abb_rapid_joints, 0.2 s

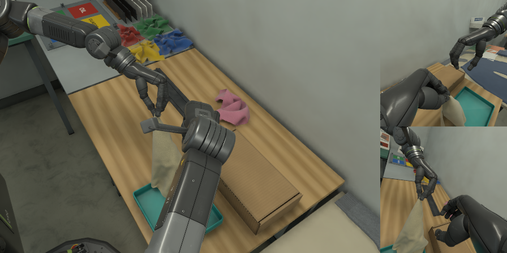R joints 130 46 -112 90 -42 48 166, 523 -119 302, -3 33 -94, 64 73 24, 34, tips 14 23 124, 21 71 125, 4 71 125, -13 72 122, -28 74 110. L joints 130 36 -115 98 131 -30 30, 501 -3 281, -19 -57 -80, -89 45 -10, 0, tips 15 -43 124, 21 -51 126, 4 -47 124, -13 -47 122, -27 -49 109. Torso joints 258. Base. Camera 286 -503 841, 35 55 -76, 84 -54 0
T_ROB_R: MoveAbsJ [130.3,46.2,-112.1,89.8,-41.5,47.9,165.8], vmax, fine, tool0;
T_ROB_R: g_MoveTo 33.6;
T_ROB_R: Set_thumb [14.5,22.8,124.0];
T_ROB_R: Set_index [20.8,71.3,125.1];
T_ROB_R: Set_middle [3.8,71.4,125.2];
T_ROB_R: Set_ring [-12.7,72.0,121.8];
T_ROB_R: Set_little [-28.0,73.6,109.6];
T_ROB_L: MoveAbsJ [129.7,35.8,-115.2,98.0,130.7,-30.1,30.4], vmax, fine, tool0;
T_ROB_L: g_MoveTo 0.0;
T_ROB_L: Set_thumb [14.5,-43.4,124.1];
T_ROB_L: Set_index [21.4,-51.1,125.9];
T_ROB_L: Set_middle [3.8,-46.7,124.2];
T_ROB_L: Set_ring [-12.6,-47.0,121.8];
T_ROB_L: Set_little [-27.2,-48.6,109.2];
Set_torso [258.4];
Set_base [0.0,0.0,0.0];

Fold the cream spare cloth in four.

T_ROB_R: MoveAbsJ [130.3,47.5,-113.3,90.5,-40.7,46.4,170.0], vmax, fine, tool0;
T_ROB_R: Set_thumb [14.6,23.2,124.1];
T_ROB_R: Set_index [20.8,70.6,125.1];
T_ROB_R: Set_middle [3.9,70.7,125.2];
T_ROB_R: Set_ring [-12.7,71.2,121.7];
T_ROB_R: Set_little [-28.0,73.0,109.6];
T_ROB_L: MoveAbsJ [131.7,35.9,-115.0,97.6,129.2,-32.5,29.1], vmax, fine, tool0;
T_ROB_L: Set_thumb [18.8,-74.3,107.9];
T_ROB_L: Set_index [18.8,-30.7,116.4];
T_ROB_L: Set_middle [4.7,-40.5,120.6];
T_ROB_L: Set_little [-27.3,-48.6,109.2];
